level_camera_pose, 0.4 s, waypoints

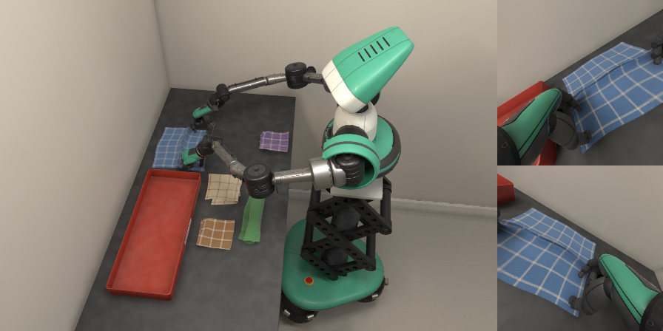R -221 1364 1475, -1 98 -18, -99 1 12, 26, tips 15 19 124, 15 75 125, 6 43 74, -10 40 66, -21 39 60. L -237 1363 1261, 4 99 17, 99 -2 -12, 26, tips 15 -19 124, 15 -75 125, 6 -44 74, -10 -40 66, -22 -39 60. Base. Camera 2229, 0 74 68, 100 0 0
R445841619499598482401501512026t500500500i500500500m500500500r500500500l500500500 L441841565504599517599498488026t500500500i500500500m500500500r500500500l500500500 B500500500

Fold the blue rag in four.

R445842619499598482401502512026i499501500m501500500 L441842565504599517599498488026r500499500l501500500
